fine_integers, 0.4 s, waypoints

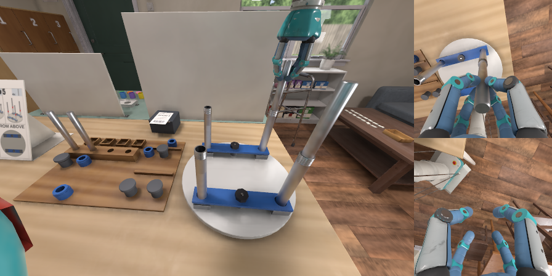R 297 -400 1186, 0 0 -100, 1 -100 0, 47, tips 0 -30 123, 29 0 123, 0 30 123, -30 0 123. L 589 80 1090, -1 0 -100, 84 -54 -1, 13, tips 0 13 123, 14 0 123, 0 -13 123, -12 0 123. Base. Head 32 36. Camera 150 46 1172, 69 43 -59, 53 -85 0
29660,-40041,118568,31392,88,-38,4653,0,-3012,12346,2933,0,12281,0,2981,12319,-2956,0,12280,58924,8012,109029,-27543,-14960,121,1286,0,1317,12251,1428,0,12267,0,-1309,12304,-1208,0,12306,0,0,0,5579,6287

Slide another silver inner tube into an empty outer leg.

29666,-40035,118568,31391,87,-35,4638,0,-3010,12351,2943,0,12276,0,2944,12313,-2966,0,12274,58917,8051,109232,-27714,-14630,128,1714,0,1602,12303,1700,0,12313,0,-1578,12346,-1486,0,12340,3,3,-3,5577,6287
